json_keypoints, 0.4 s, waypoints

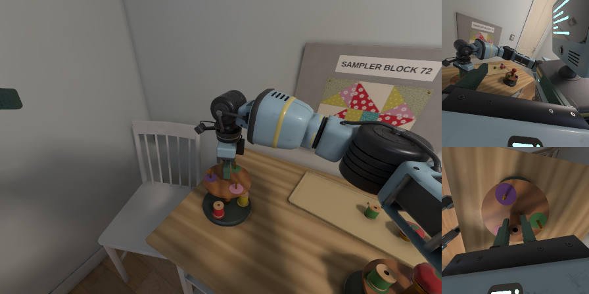R 621 -134 955, 0 0 -100, 93 -36 0, 23. L 374 163 1277, -5 -100 -7, -99 4 12, 110. Base. Camera 198 -19 1337, 81 -18 -55, -22 -98 0
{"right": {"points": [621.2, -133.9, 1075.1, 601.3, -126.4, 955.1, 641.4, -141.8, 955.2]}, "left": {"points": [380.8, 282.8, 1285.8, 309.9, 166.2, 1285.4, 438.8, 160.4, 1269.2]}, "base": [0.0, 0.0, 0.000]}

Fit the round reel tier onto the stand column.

{"right": {"points": [620.8, -134.0, 1048.0, 605.7, -128.3, 928.0, 636.2, -140.1, 928.1]}, "left": {"points": [380.7, 282.9, 1285.8, 309.9, 166.2, 1285.4, 438.7, 160.5, 1269.2]}, "base": [0.0, 0.2, 0.000]}
